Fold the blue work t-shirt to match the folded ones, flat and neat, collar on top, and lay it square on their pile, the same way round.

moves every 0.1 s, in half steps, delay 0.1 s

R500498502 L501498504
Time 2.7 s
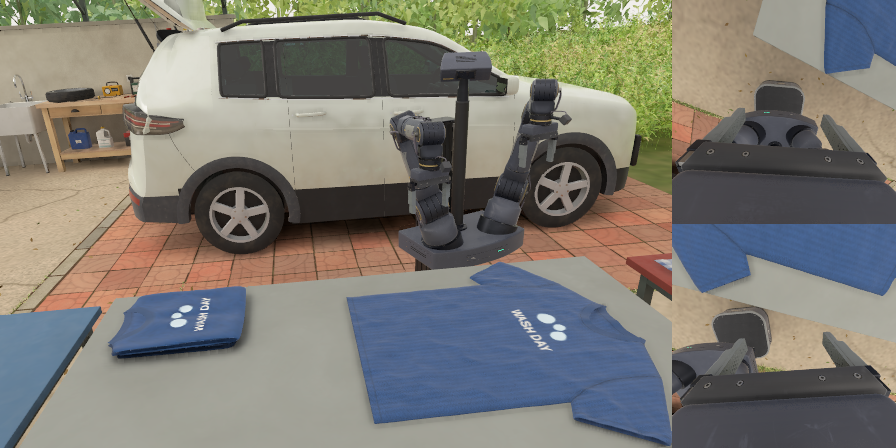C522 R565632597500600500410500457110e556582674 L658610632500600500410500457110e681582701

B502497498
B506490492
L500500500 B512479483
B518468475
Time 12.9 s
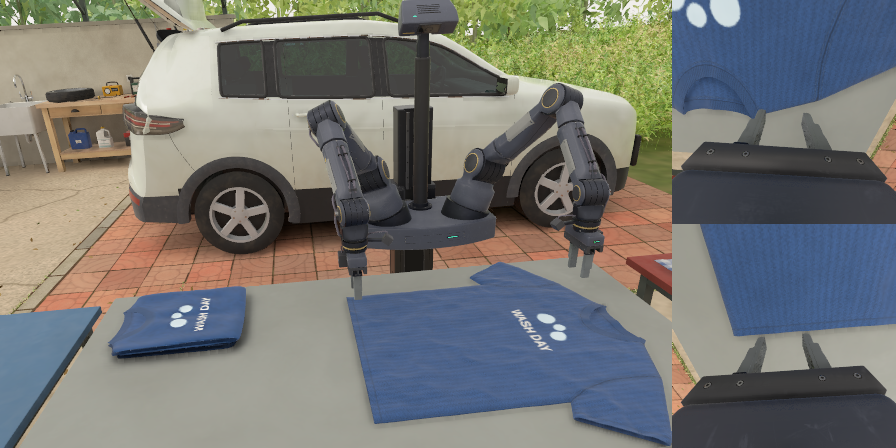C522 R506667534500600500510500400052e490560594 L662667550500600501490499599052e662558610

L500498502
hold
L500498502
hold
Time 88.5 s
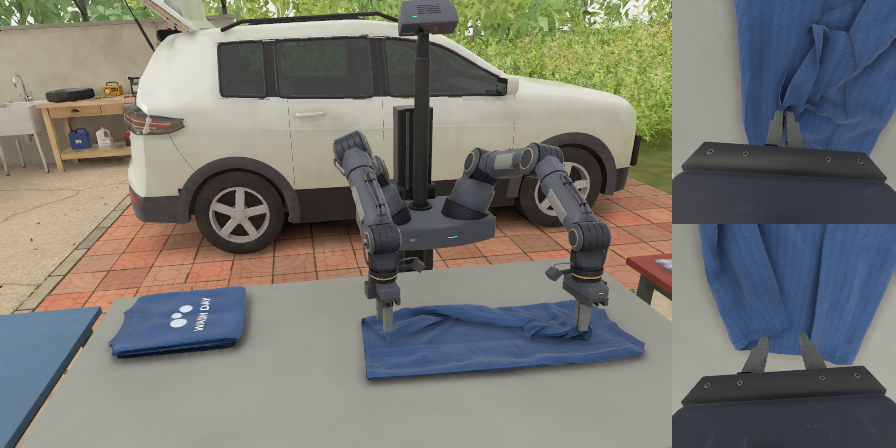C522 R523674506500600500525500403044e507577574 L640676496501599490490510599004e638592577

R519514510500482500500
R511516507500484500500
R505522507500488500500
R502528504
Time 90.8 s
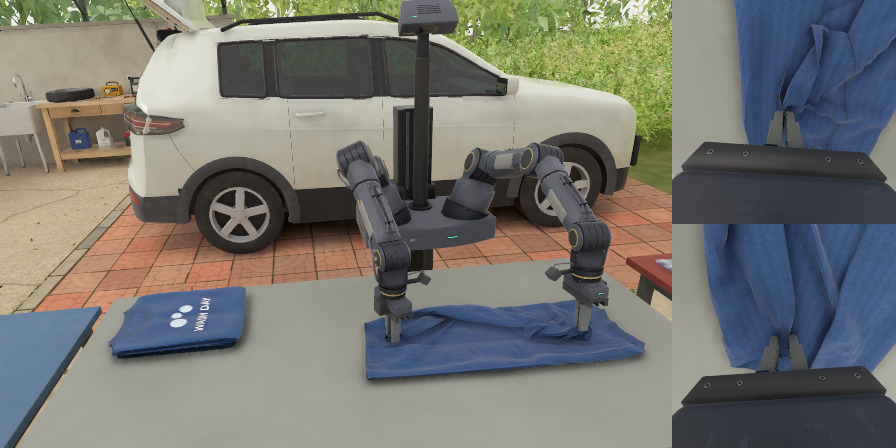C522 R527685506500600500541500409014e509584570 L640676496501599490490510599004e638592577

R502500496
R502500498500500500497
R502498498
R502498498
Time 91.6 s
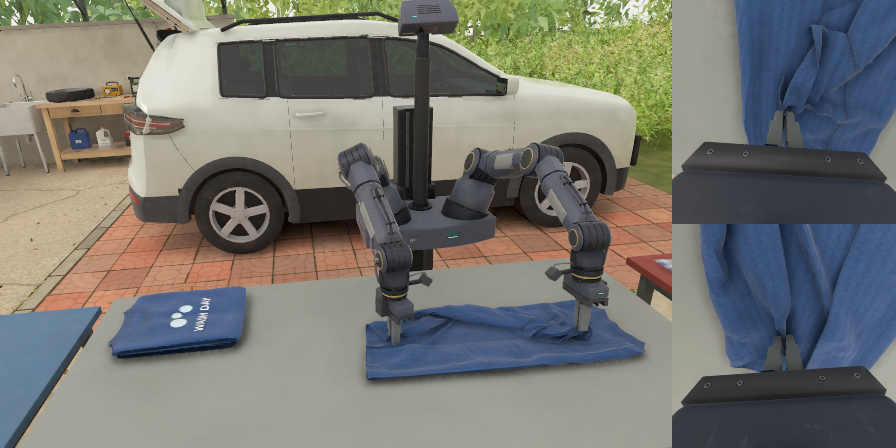C522 R528685505500600500540501409005e510585570 L640676496501599490490510599004e638592577

hold
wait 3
R500494502 L500492504
R500490504500502500500 L499484506
R499486506 L499474508
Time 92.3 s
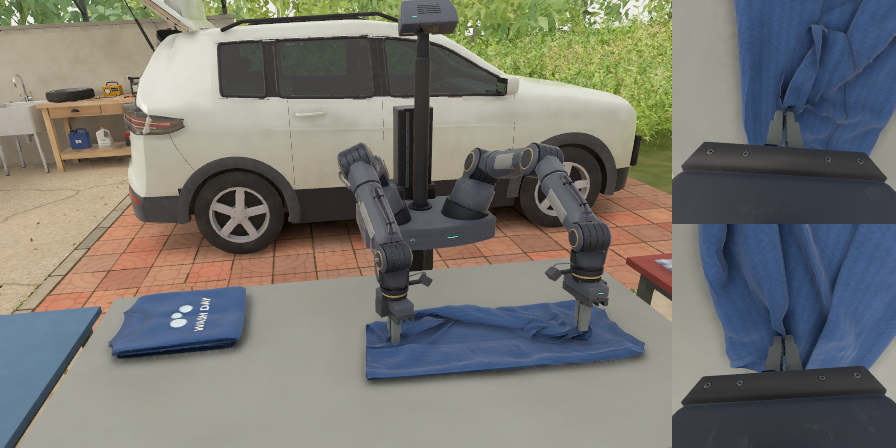C522 R528685505500600500540500409004e510585570 L640676496501599490490510599004e638592577

R497482508500502500500 L499468512502500500500
R497476510500504500500 L498462516
R497474512 L498456520
R495472514500504500500 L498454526
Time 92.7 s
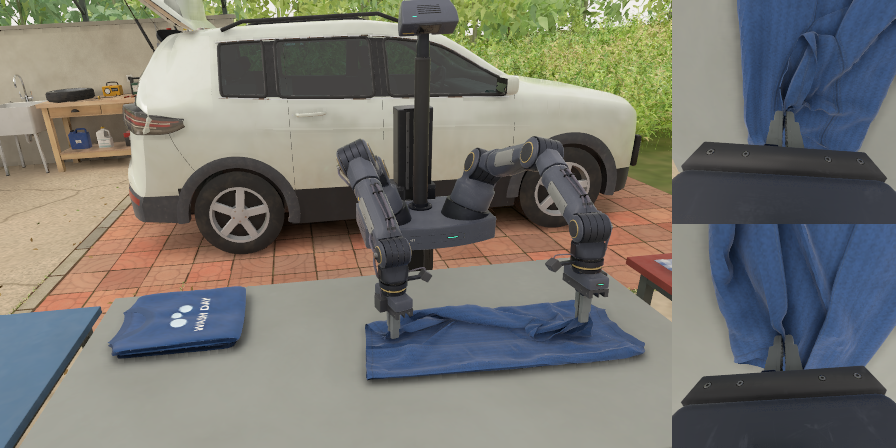C522 R528682506500600500539500408004e509582571 L640670498501600490490510599004e639587579

R494472516500504500500 L499454530502500500500
R492472519500504500500 L499454532
R492474521500504500500 L499458534
R492474521500504500500 L496458538502500500500
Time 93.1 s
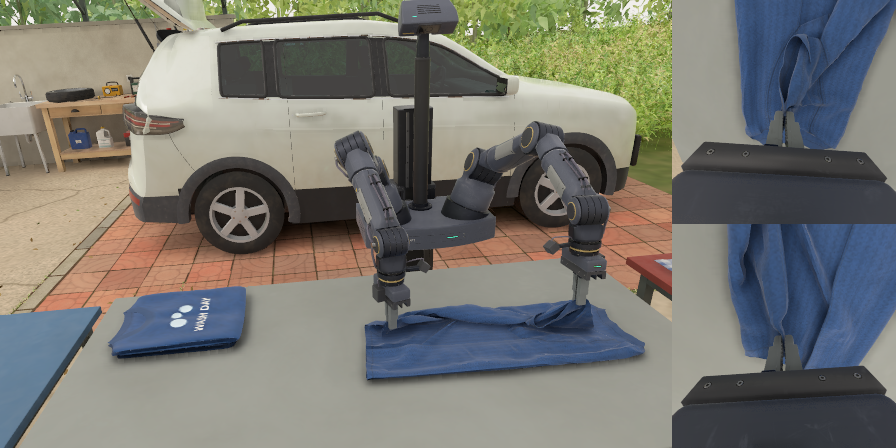C522 R526676508500600500536500407004e508577574 L640661503501600491490509599004e640577584

R492476523500504500500 L496460542
R490478525500504500500 L496462546
R489480527500504500500 L497464548502500500500
R487480529500504500500 L497468548
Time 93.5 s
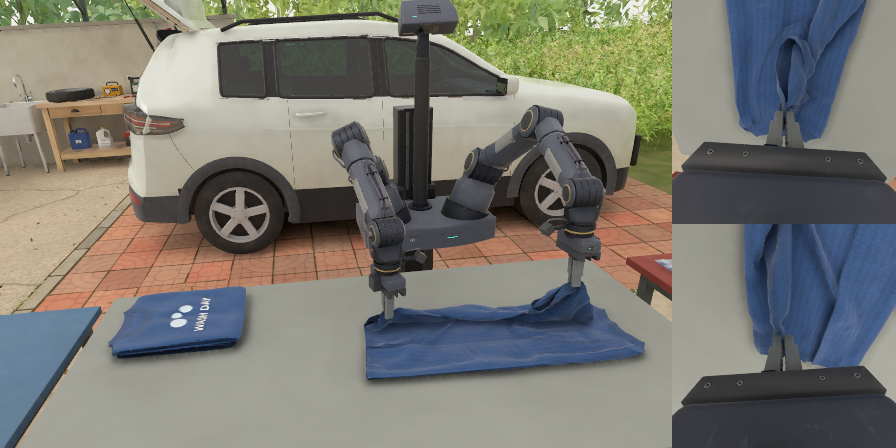C522 R525672513500600500533500406004e506571578 L639653511501600492490508599004e641567590

R487480529502504500500 L497470552
R487482531502504500500 L495474556502500500500
R489484533500504500500 L494476558
R487486533500504500500 L494480558502500500500
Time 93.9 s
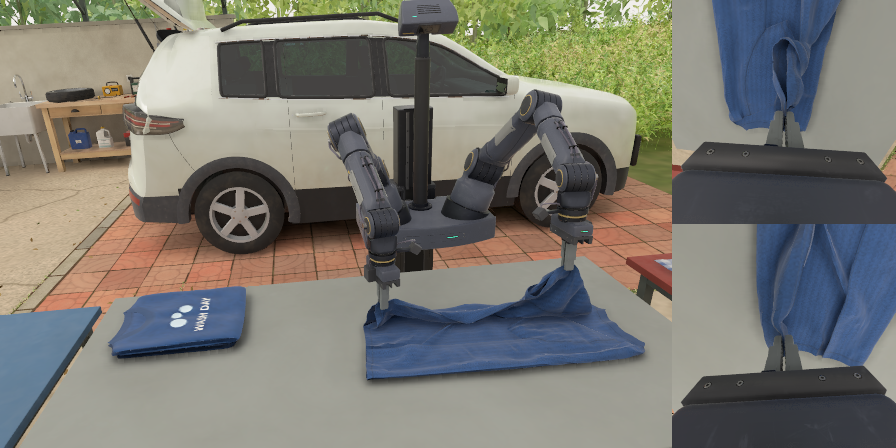C522 R522668519500600500531500405004e504566582 L638647522501600493490507599004e642558599

R487488533500504500500 L496482560
R485490535500504500500 L496486560502500500500
R485490535500504500500 L496488560
R485492535500504500500 L494492562502500500500e500472538
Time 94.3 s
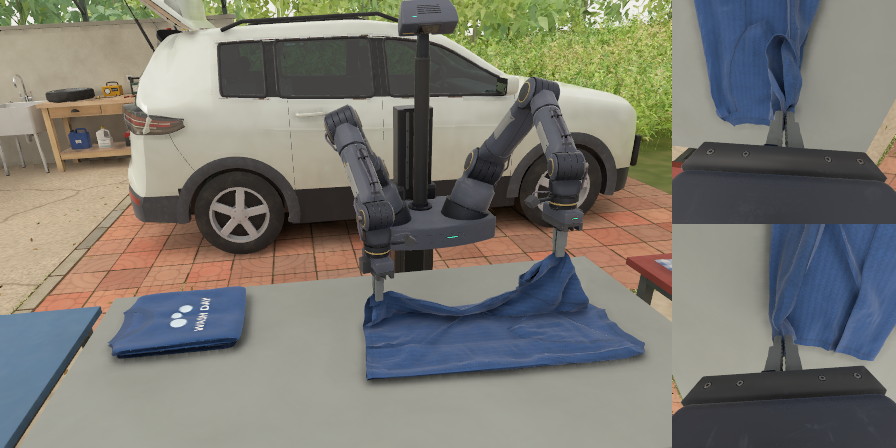C522 R519666525500600500528500404004e501561587 L638643533501600494490507599004e644551608

R487496535500506500500 L494496562e500474538
R484498537 L496500564502500500500e502478538
R484498537500504500500 L496504562502500500500
R485498535500504500500 L496508562
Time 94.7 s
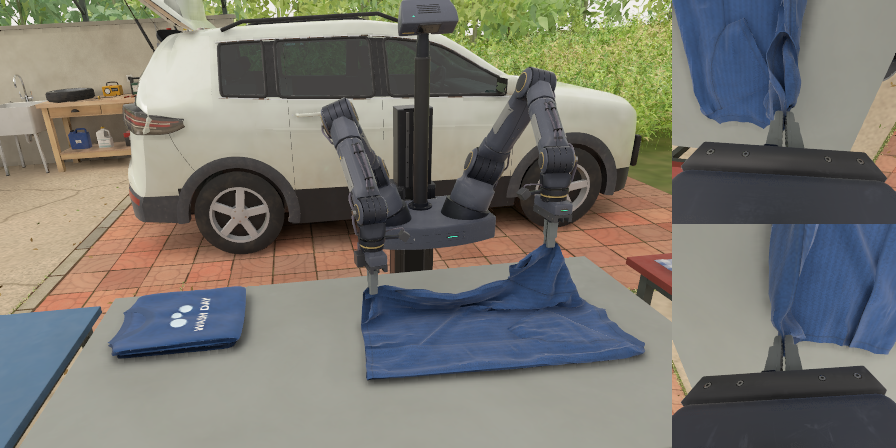C522 R516665532500600500525500403004e499557591 L636643546501600494490506599004e645545617

R487502535500504500500 L496510562502500502500
R487504535500504500500 L496514562
R487506533500504500500 L496518560502500500500
R487506533500504500500 L494520558
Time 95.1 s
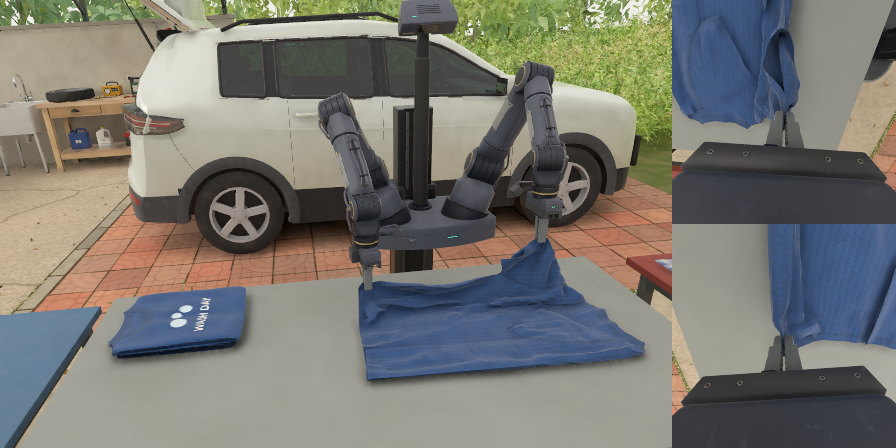C522 R513666539500600500523500403004e497554596 L635645558500600495490505599004e646542625

R487510533500504500500 L495524556502500500500
R487510531500504500500 L495526554
R487512529500504500500 L497530552502500500500
R489514527500504500500 L497532550502500500500
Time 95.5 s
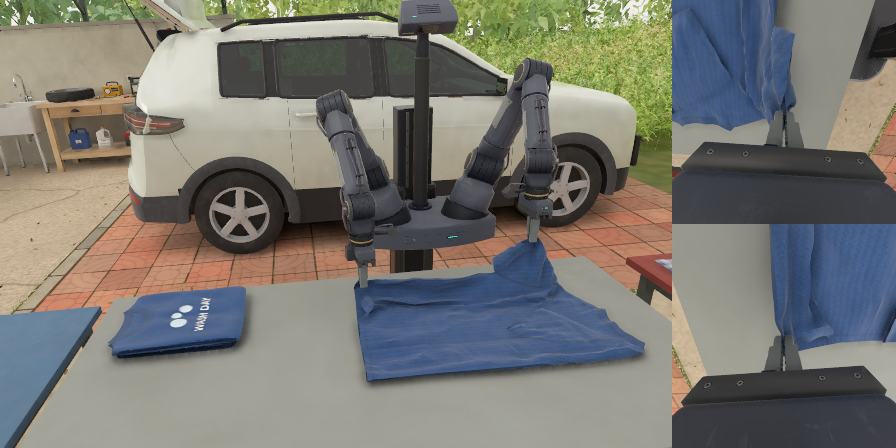C522 R510668545500600500520500402004e496553599 L634650569500600496490504599004e647540630

R489516527500504500500 L497536548
R490516525500504500500 L498538546502500500500
R490516525500506500500 L496540544
R490518523 L496542540502500500500
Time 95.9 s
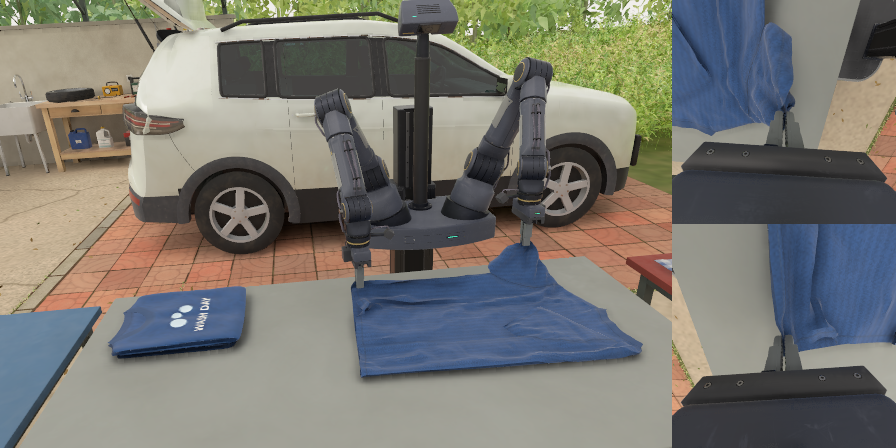C522 R508671550500600500517500401004e495552600 L634658579500600498490502599004e647540631

R492518521500504500500 L497544536
R492520519500504500500 L499548534
R494522518500504500500 L499548530502498500500
R494522516500504500500 L499548526
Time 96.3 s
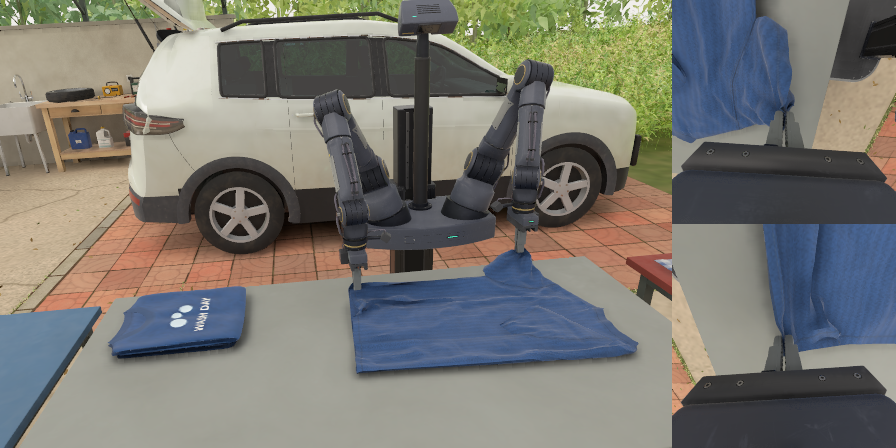C522 R506675554500600500514499401004e494553599 L633667586500600498490502600004e646541626

R495522514500504500500 L498548522502500500500
R495520510500504500500 L498542518
R497516508 L499536514
R499512506500502502500 L499526508
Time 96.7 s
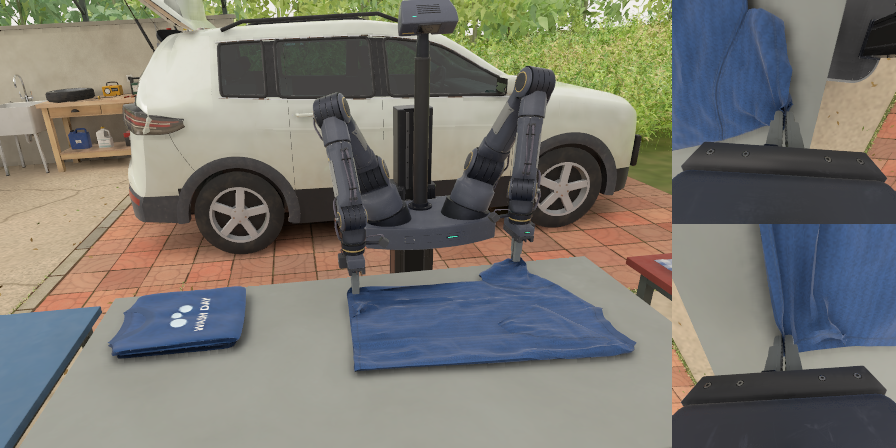C522 R505680557501600500511500401004e494555597 L633677591500600500490500599004e644545617

R500508504500502502500 L501518506
L502510504
hold
R500498502
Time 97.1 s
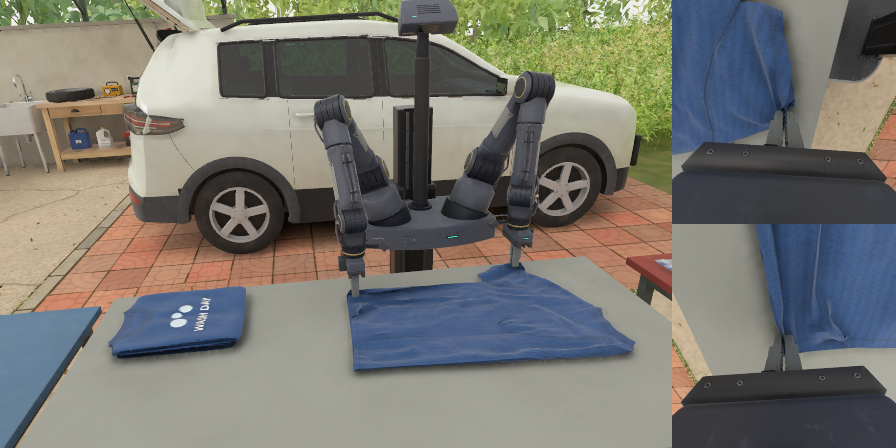C522 R505682557500600500510500401004e495556596 L633682592500600500490500599004e642548612

hold
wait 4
L499496506500500500516
L499494508500500500536
L499494510
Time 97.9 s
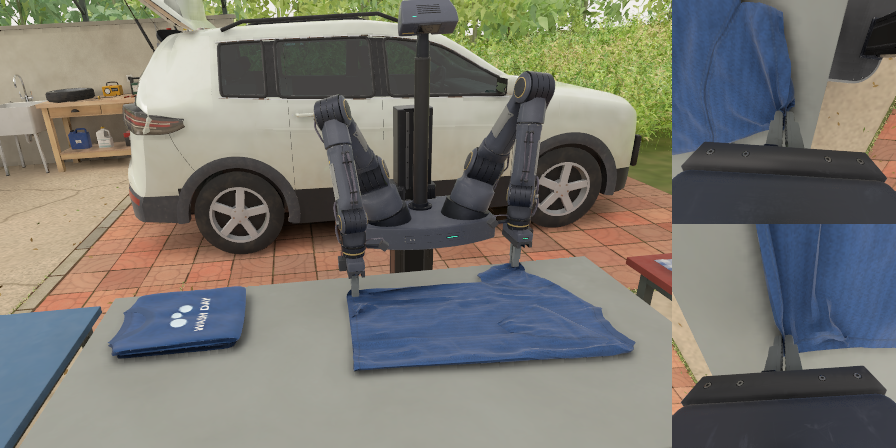C522 R505682557500600500510500401004e494555596 L633681592500600500490500599004e642547612

L499494510502500500540
L499492508502500500539
L501490506500500500500
L499484506
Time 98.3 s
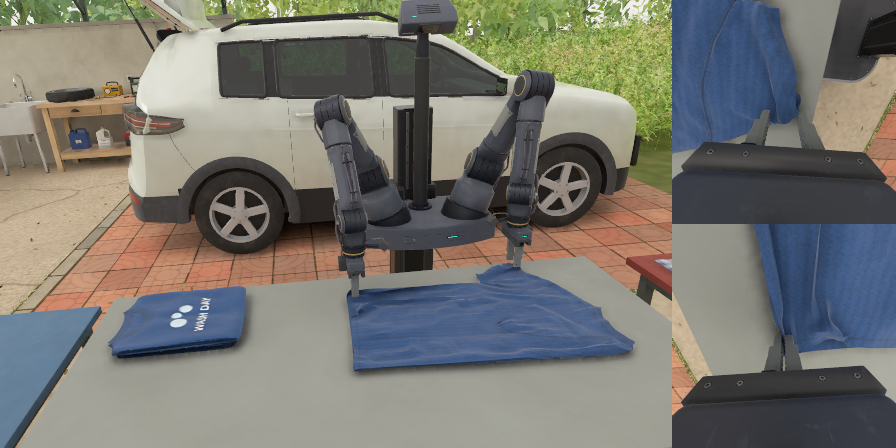C522 R505682557500600500510500401004e494555596 L633680594500600501490499599047e642546614

L499478506
L500470504
L500464504
L500464502
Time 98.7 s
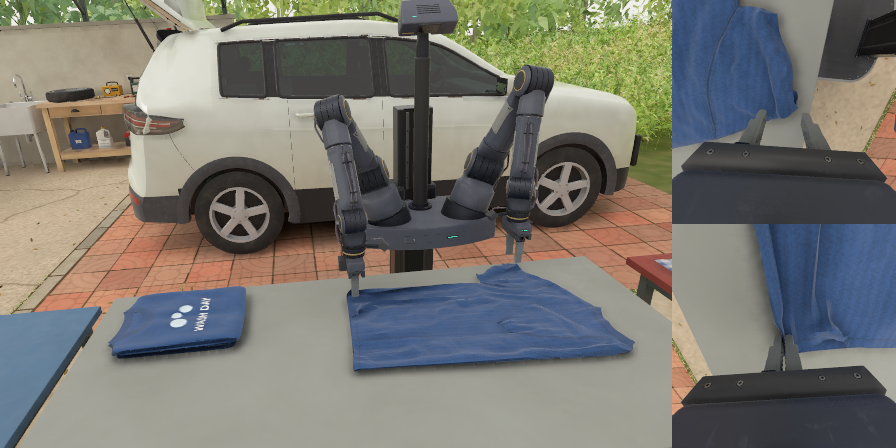C522 R505682557500600500510500401004e494556596 L632675594500600500490500599050e644544619

L500472502
L502484502
L502494502
hold
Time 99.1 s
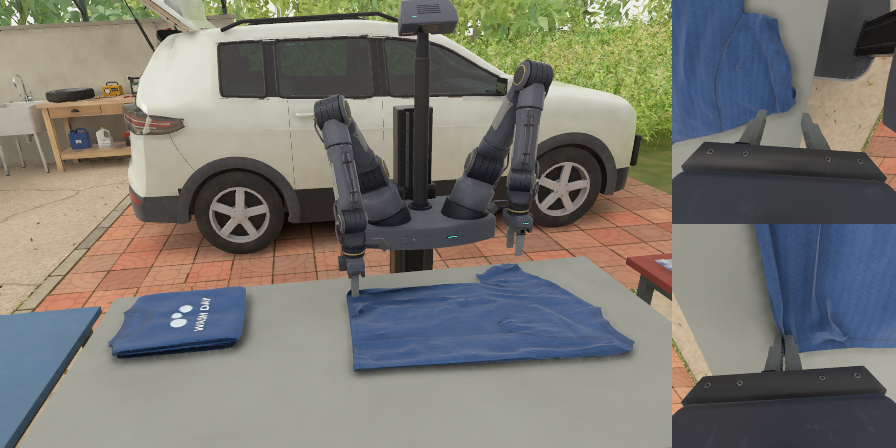C522 R505682557500600500510500401004e494556596 L633670594500600500490500599050e646541626

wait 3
L500500500
hold
L500500500
hold
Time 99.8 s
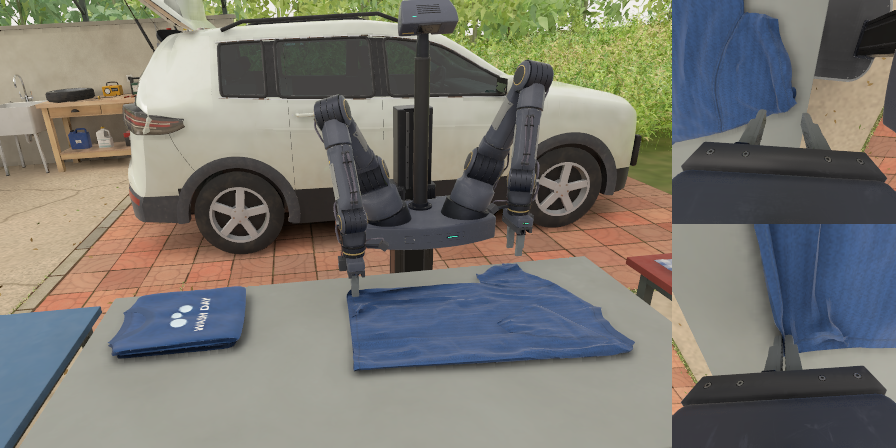C522 R505682557500600500510500401004e494556596 L633670594500600500490500599050e646541626

hold
L496500502500496500500
L490500501500492500500
L482502498500488500500
L478504498500484500500
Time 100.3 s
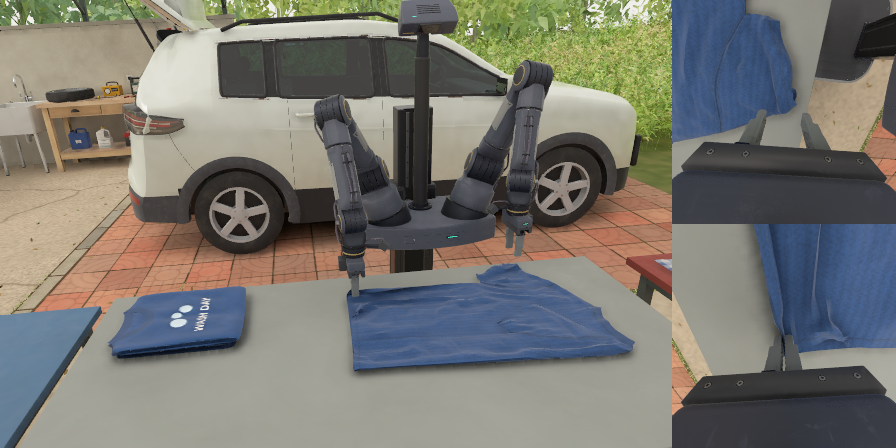C522 R505682557500600500510500401004e494556596 L632670594500600500487500599050e645541625

L476508498500478500500
L476512500500474500500
L476516498500472500500
L482522498500472500497
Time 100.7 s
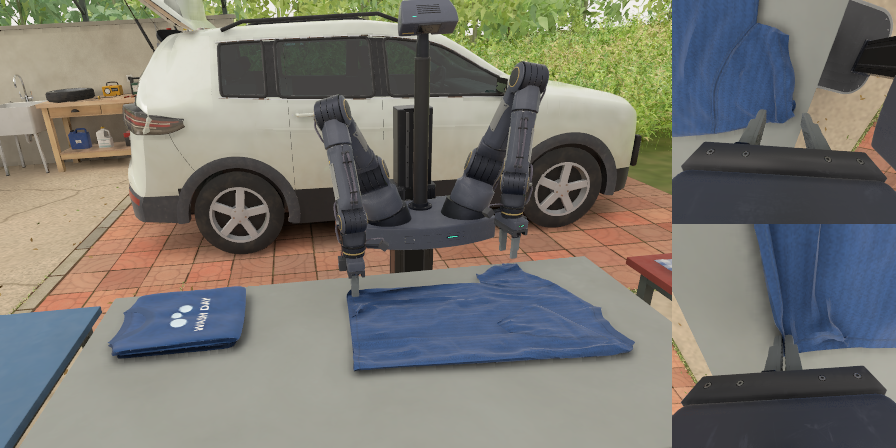C522 R505682557500600500510500401004e495556596 L627672593500600500473500596050e641542621

L488526499498474500500
L492530501498478500500
L496538504500486500500
L500544502
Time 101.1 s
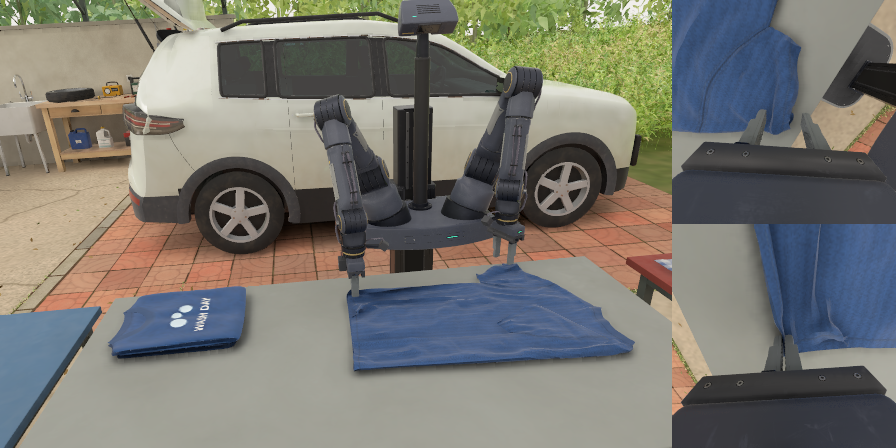C522 R505682557500600500510500401004e495555596 L624678593500600500456500590050e634544614

L502542502
L500532502
L500518502
hold
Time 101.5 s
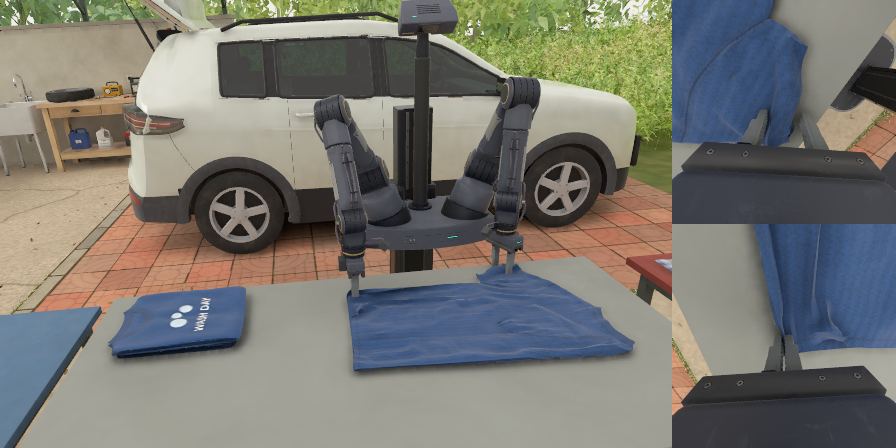C522 R505682557500600500510500401004e495555596 L624686593500600500453500589047e630550605

hold
hold
hold
hold
L500504502502500502496
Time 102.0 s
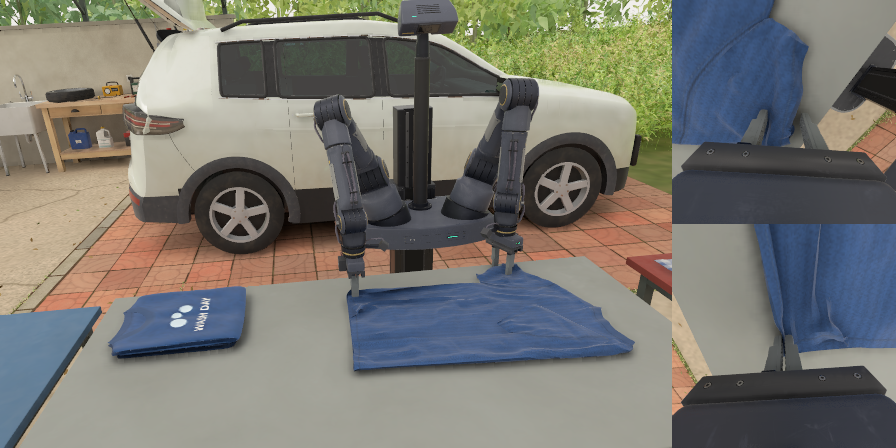C522 R505682557500600500510500401004e495556596 L624686593500600500453501588047e629550604

hold
hold
hold
L502504504
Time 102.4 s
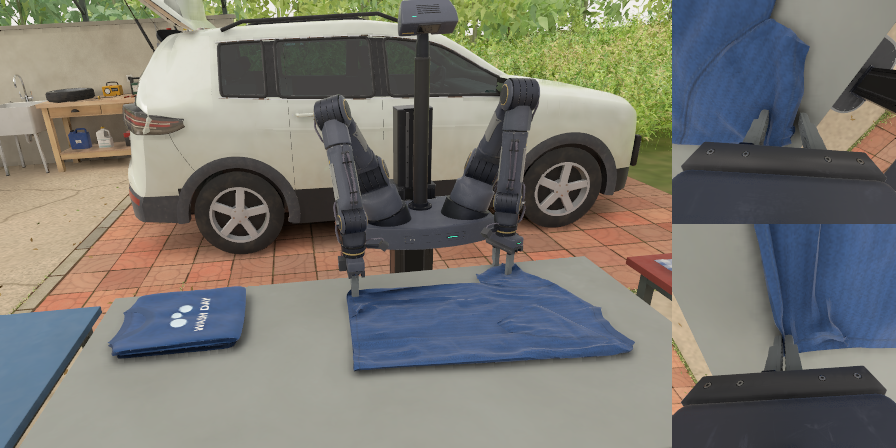C522 R505682557500600500510500401004e495556596 L624686592500600500453500588043e629550604

L502504504502500500494
hold
L499504506502500500493
hold
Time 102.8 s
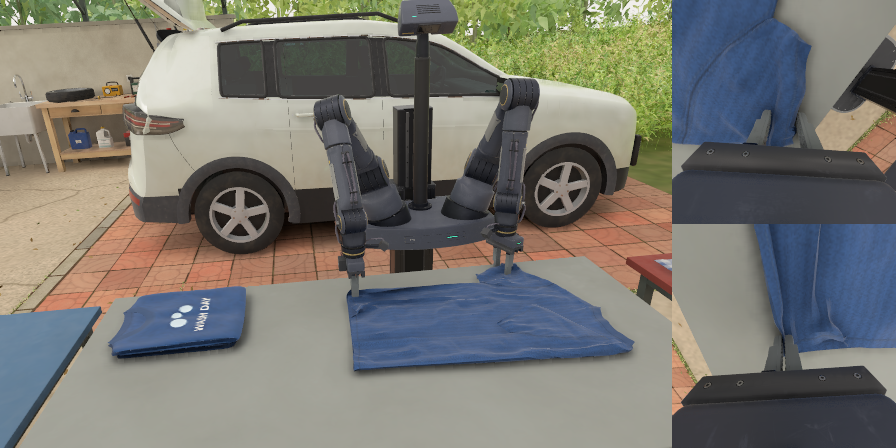C522 R505682557500600500510500401004e495556596 L624686592500600499453501588031e629550604

hold
L499504506502500500495
hold
hold
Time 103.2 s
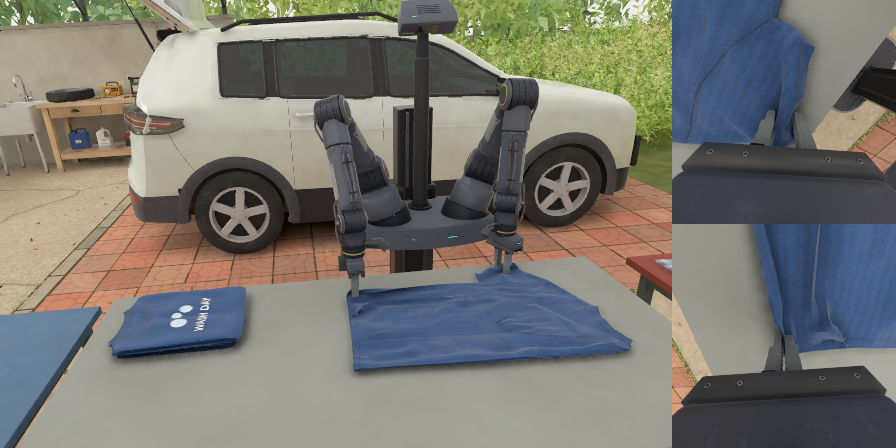C522 R505682557500600500510500401004e494556596 L624686592500600499453501588026e629550604

hold
L501504506502500502494
hold
hold
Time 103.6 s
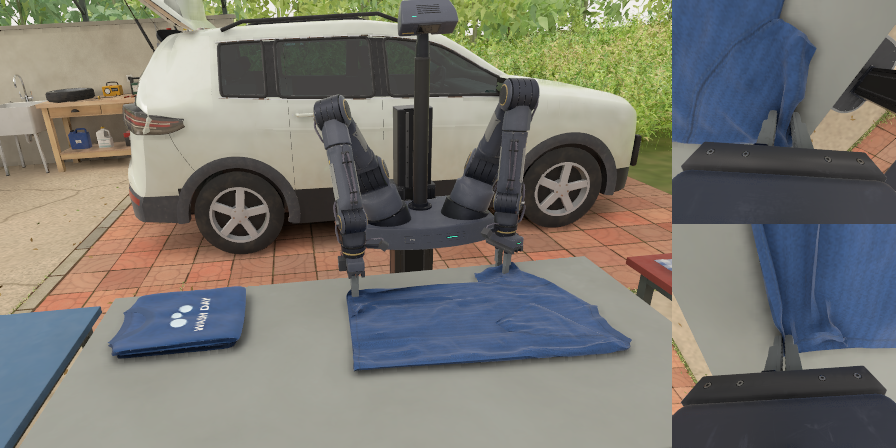C522 R505682557500600500510500401004e494556596 L624686592500600499453501588020e629550604

hold
L499504506502500500494
hold
hold
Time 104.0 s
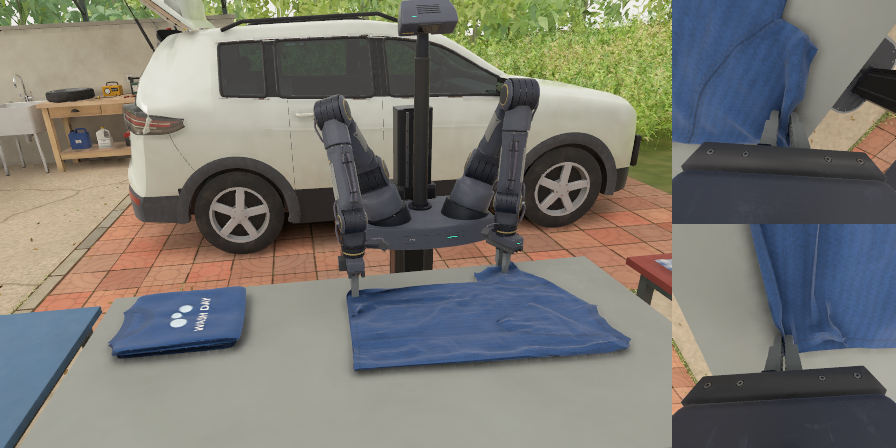C522 R505682557500600500510500401004e494556596 L624686592500600499453501588015e629550604

L502504504
L502504504502500500495
hold
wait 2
L499504506502500500497
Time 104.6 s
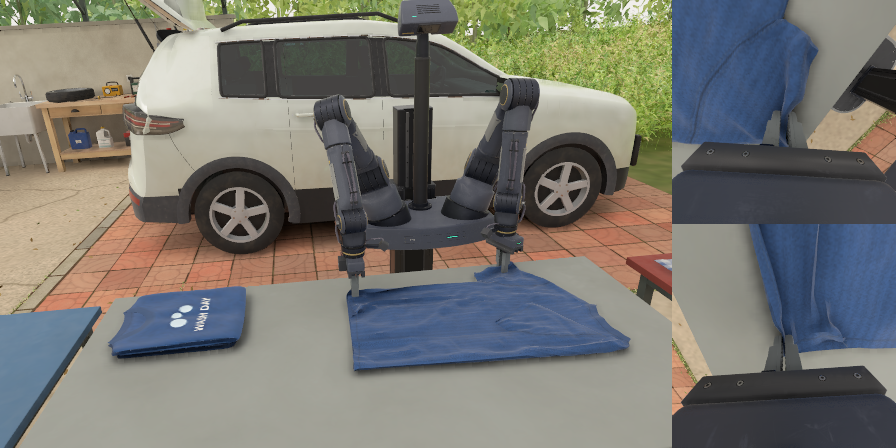C522 R505682557500600500510500401004e495556596 L624686592500600499453501588011e629550604

hold
hold
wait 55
R500496502 L502498504500502500500
R500494502 L502490502500504500500
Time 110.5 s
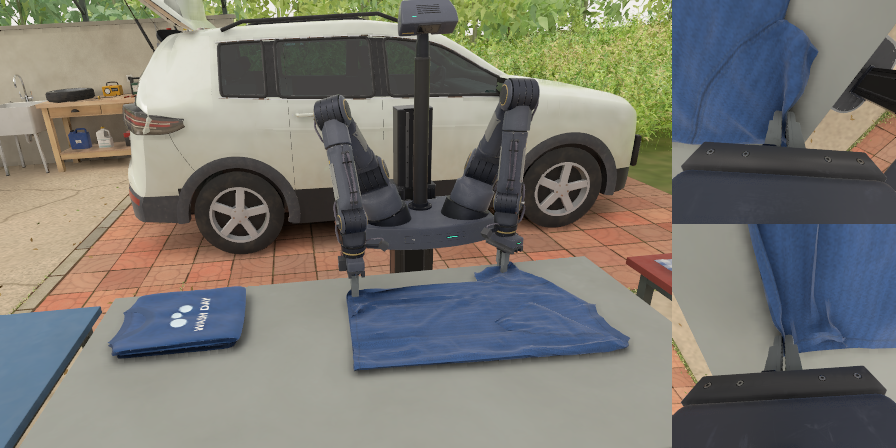C522 R505682557500600500510500401004e495555596 L624686592500600500453500588006e629550604

R502492502502502500500 L500480500502506500500
R502490500 L500470496502506502500
R502486498 L503462492500508500500
R500484498502500500500 L503458488500510500500e520476540
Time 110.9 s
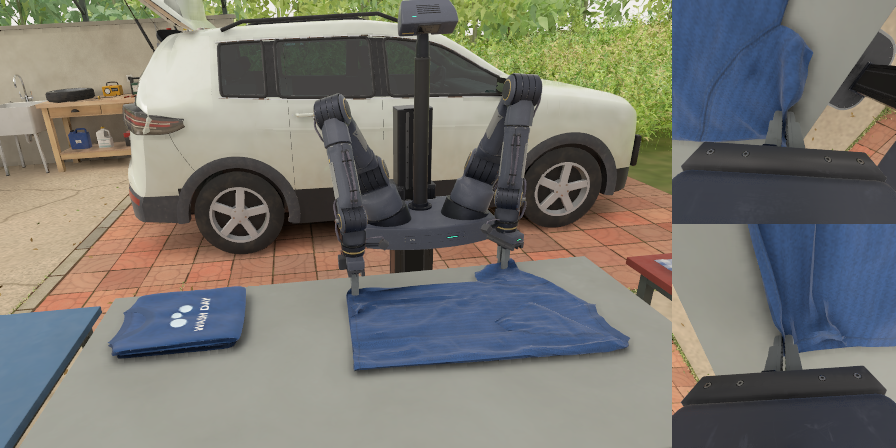C522 R505680557500600501509501400004e494555597 L624682592500600500456499590006e632548608

R500484498 L500456484500510500500
R500486496 L500456480500510500500
R500486496502502500500 L502456478500510500500
R501486494 L502460476500510500500
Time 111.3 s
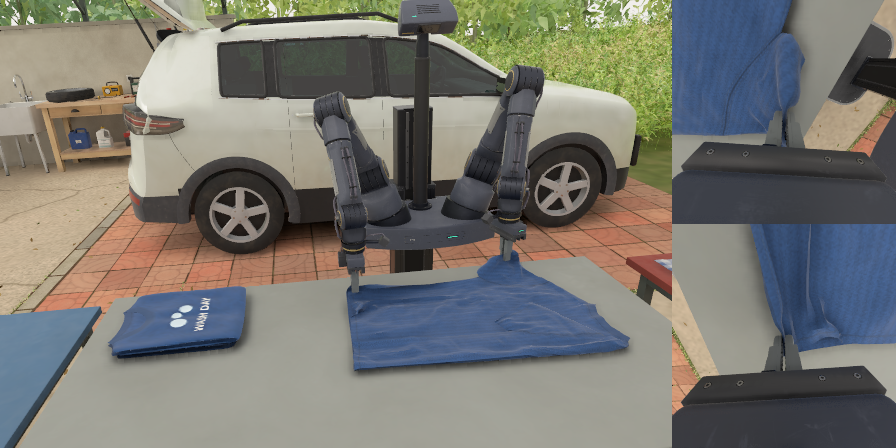C522 R505677556500600502509502400004e494554598 L624673588500600500463500593006e636543617

R501486494502500500500 L502462474500510500500
R501486494502500500500 L503462470500510500500
R501488492 L503464468500510500500
R501488492502502500500 L503466466500510500500
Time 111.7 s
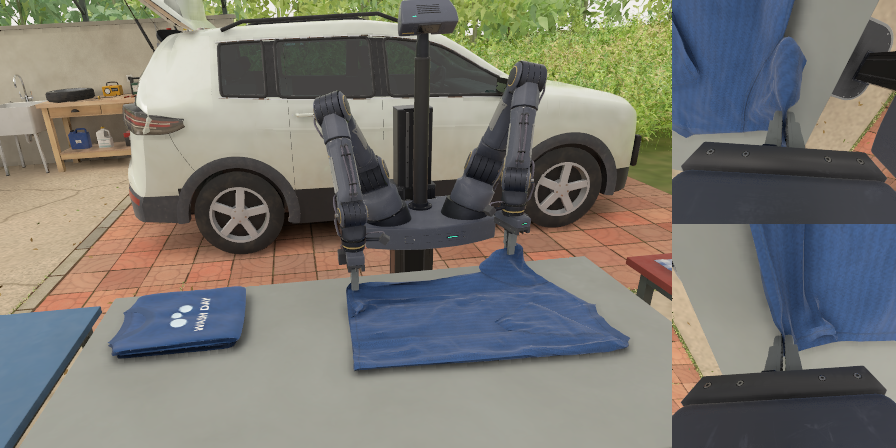C522 R505675555500600504509504400004e494553599 L624665582500600500470500595006e640541622

R501490492 L503468464500510500500
R501490492502500500500 L504470462500510500500
R501490492504500500500 L504474460500510500500
R501490490 L502476460498510500495
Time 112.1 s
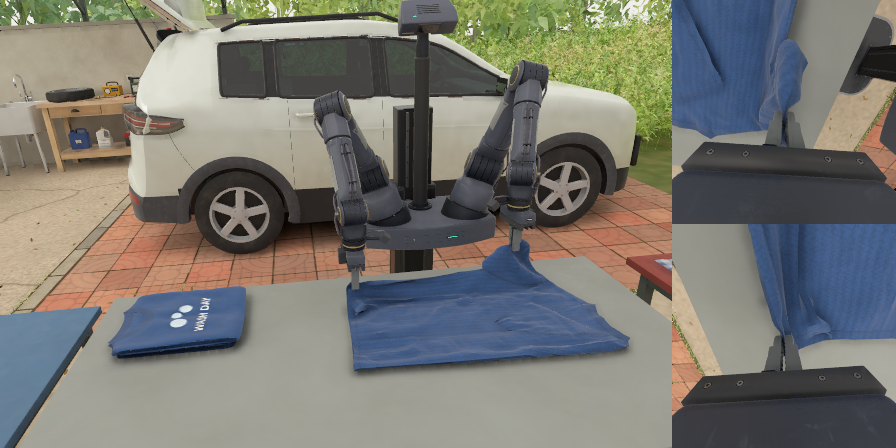C522 R505673553500600505509505401004e494553598 L625658574500600501477499597006e642541623

R501492488 L502478458498510500500
R503494490502502500500 L504480456500510500500
R503494490 L504484456500510500500
R501494488 L504486456500510502500
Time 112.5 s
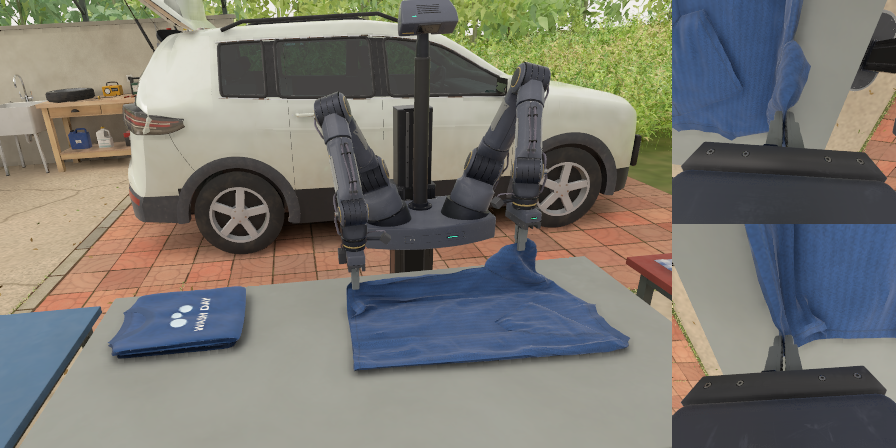C522 R505672550500600507508507401004e495554597 L626654565500600501484499599004e642543621

R501496488502500500500 L504490454500510500500
R501496488 L505492452498510500500
R501498490502500500500 L502496454498510500500
R501498490502502500500 L504498454500510500500
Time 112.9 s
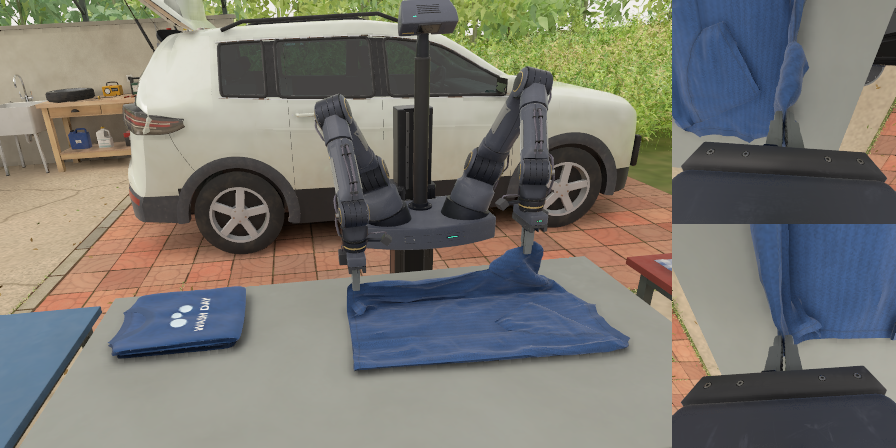C522 R506671547500600508508508401004e495555596 L626652554500600500491500600004e642545616

R501500490 L504502454500510500500
R501502488502500502500 L504504454500512500500
R501502488502500502500 L502508454498512500500
R501502490502502500500 L504510456498510500500
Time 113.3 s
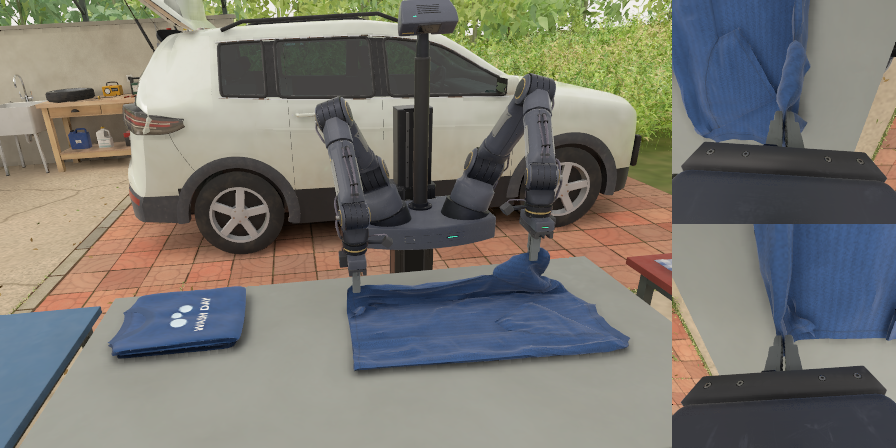C522 R506671545499599510507510401003e496557594 L627653545500600501499499600004e642549609

R501504490502502500500 L504514458498510500500
R501506490 L504516458500510500500
R501506490502500500500 L504518460500510500500
R501506492 L504520462500510500500
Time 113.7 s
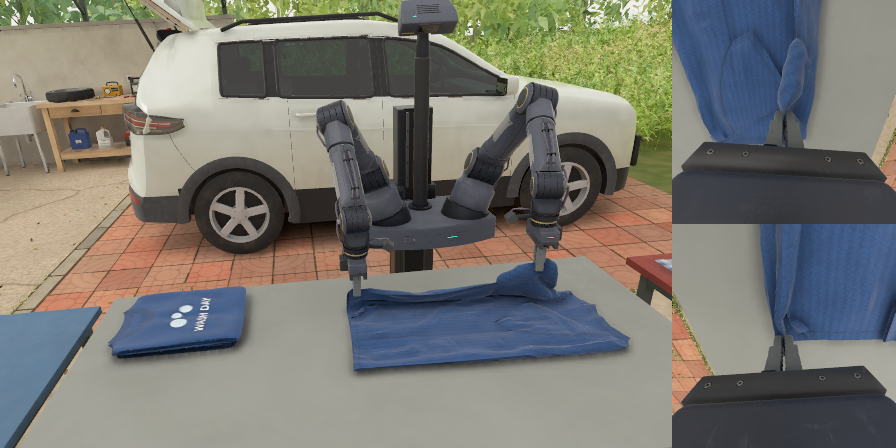C522 R506672542499599511506511401003e496559591 L628656535500600501506499600004e641555602

R501506492502502500500 L503522464498510500500
R501508492 L503526464498510500500
R501508492502500500500 L503528466500510500500
R501510494502500500500 L501530470500510500500
